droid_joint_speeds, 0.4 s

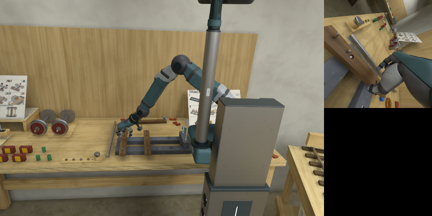R joints -63 49 101 -13 -29, 348 555 75, 34 1 -94, 7 100 4, 33, tips 15 14 124, 15 80 126, 6 43 72. Torso joints 703. Base. Camera -950 405 781, 93 -6 -37, -5 -100 4

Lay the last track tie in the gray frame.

[0.26, -0.03, -0.19, 0.24, 0.45, 0.65, 0.000, 0.000, 0.000, 0.000, 0.000, 0.000, 0.000, 0.000, 0.000, 0.000, 0.000, 0.000, 0.000]
